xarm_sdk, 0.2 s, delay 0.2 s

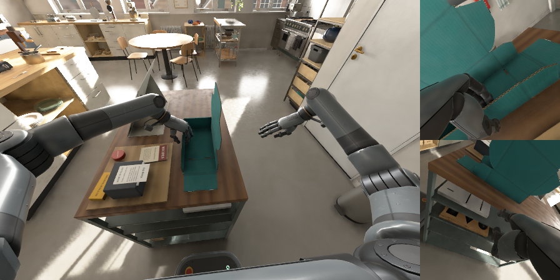R 582 -404 913, -3 -7 -100, 24 97 -8, 49, tips 28 82 94, 33 142 96, 6 153 101, -22 144 97. L 606 85 914, -1 1 -100, 0 100 1, 21, tips 17 -28 123, 25 -66 124, 6 -67 125, -14 -68 121. Base. Camera 130 -7 1410, 69 -6 -72, -9 -100 0
right.set_servo_cartesian([581.7, -403.9, 913.0, -175.7, -0.6, 166.2])
right.set_gripper_position(435)
right.move_thumb(28.1, 81.9, 93.8)
right.move_index(33.3, 142.5, 96.4)
right.move_middle(5.6, 152.6, 101.4)
right.move_ring(-21.8, 143.9, 96.9)
left.set_servo_cartesian([605.5, 85.4, 914.2, 179.5, -0.5, -179.8])
left.set_gripper_position(189)
left.move_thumb(17.3, -28.4, 123.0)
left.move_index(25.2, -65.5, 124.5)
left.move_middle(5.6, -66.8, 124.7)
left.move_ring(-14.4, -67.6, 121.1)
base.move(0.0, 0.0, 0.0)

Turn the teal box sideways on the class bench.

right.set_servo_cartesian([581.8, -404.0, 912.8, -175.7, -0.6, 166.2])
right.set_gripper_position(430)
right.move_thumb(28.2, 82.1, 93.0)
right.move_index(33.5, 142.5, 96.3)
right.move_middle(5.6, 152.2, 102.1)
right.move_ring(-21.6, 143.8, 97.0)
left.set_servo_cartesian([605.7, 85.4, 914.3, 179.5, -0.5, -179.8])
left.set_gripper_position(92)
left.move_thumb(17.3, -34.0, 123.6)
left.move_index(25.0, -59.1, 124.5)
left.move_middle(5.6, -59.6, 124.6)
left.move_ring(-14.2, -60.0, 121.2)
base.move(0.1, 0.0, 0.0)
